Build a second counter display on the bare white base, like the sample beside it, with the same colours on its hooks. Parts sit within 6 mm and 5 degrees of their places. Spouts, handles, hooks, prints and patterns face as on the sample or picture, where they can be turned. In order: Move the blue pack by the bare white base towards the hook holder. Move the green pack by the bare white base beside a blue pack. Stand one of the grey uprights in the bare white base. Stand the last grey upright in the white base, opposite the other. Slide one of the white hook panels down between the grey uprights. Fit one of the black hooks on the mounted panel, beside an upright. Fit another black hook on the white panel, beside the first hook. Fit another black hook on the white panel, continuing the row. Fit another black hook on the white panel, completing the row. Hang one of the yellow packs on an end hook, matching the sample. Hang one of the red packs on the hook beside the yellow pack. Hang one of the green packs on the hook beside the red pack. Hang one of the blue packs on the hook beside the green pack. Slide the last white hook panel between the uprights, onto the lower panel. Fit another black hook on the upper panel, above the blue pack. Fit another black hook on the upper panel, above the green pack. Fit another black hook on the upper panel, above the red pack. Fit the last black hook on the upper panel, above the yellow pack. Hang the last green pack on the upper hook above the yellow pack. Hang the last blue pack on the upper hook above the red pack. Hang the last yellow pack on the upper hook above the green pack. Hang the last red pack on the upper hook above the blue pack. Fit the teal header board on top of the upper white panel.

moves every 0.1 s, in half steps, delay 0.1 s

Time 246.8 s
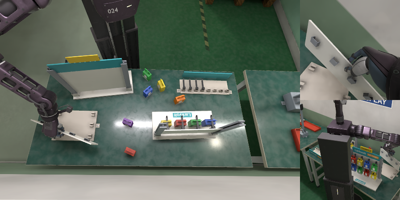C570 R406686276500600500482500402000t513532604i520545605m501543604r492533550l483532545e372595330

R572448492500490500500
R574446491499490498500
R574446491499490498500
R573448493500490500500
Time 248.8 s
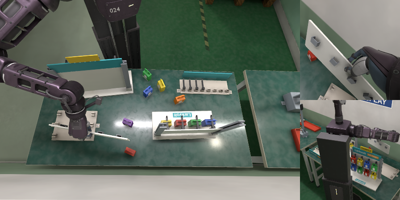C570 R447659274500600499499499400000t513532604i520545605m501543604r492533550l483532545e387597323

B494543489
B494551487
B493556485
B492562483
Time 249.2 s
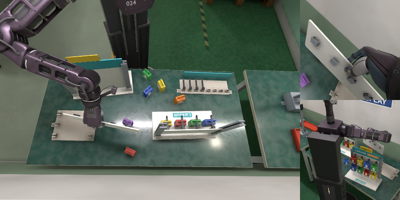C570 R460659286500600499495499400000t513532604i520545605m501543604r492533550l483532545e401597336

B492567482
B492569482
B491571481
B491573480
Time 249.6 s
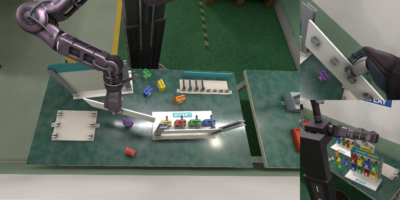C570 R481659303500600499489499401000t513532604i520545605m501543604r492533550l483532545e422597354

B491573480
B492570481
B492567482
B492564483
